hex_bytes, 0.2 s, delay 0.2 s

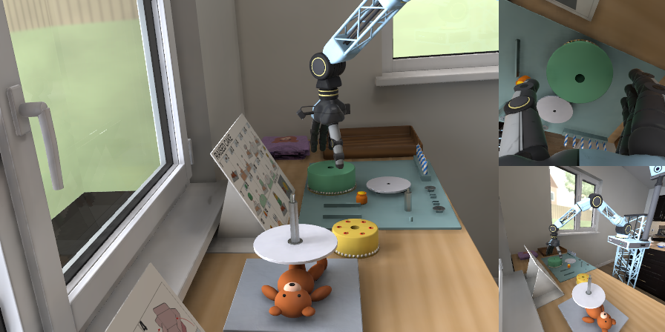R 213 499 1590, -1 100 1, -14 -1 99, 152, tips 0 -92 175, 30 91 177, 0 92 177, -30 93 177. Camera 1398, -3 31 95, 100 9 0

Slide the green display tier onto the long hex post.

8057EA87C800800800000800800800800800800800800800800800800
